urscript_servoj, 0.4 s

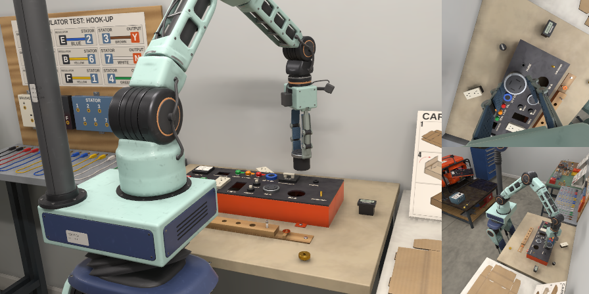R joints 5 39 -16 91 13 51 25, 556 -148 162, 1 0 -100, -77 -64 -1, 56. Torso joints 417. Base. Camera -700 -516 560, 86 43 -28, 43 -90 -6
servoj([0.0788, 0.6830, -0.2773, 1.5814, 0.2224, 0.8970, 0.4388])
rq_move(151)
set_torso([0.417])
set_base([0.000, 0.000, 0.0000])

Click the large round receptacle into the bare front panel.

servoj([0.1361, 0.5158, -0.2728, 1.9150, 0.1953, 0.7322, 0.2735])
rq_move(172)
